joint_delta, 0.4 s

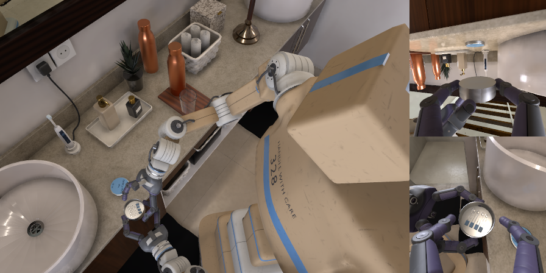R joints 21 19 -24 96 -51 -46 135, 476 -122 119, 53 44 -73, 64 -77 0, 83, tips 0 -50 146, 0 49 147. L joints 37 -2 -81 40 12 22 -47, 479 -112 106, 51 -85 -14, 86 51 0, 62, tips 0 39 146, 0 -40 146. Torso joints 581. Camera 321 176 1045, -10 -50 -86, -99 14 3

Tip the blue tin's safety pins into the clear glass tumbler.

R496500496495517504486492t500507500i500496500 L500500500500500500500485t500488498i500518497
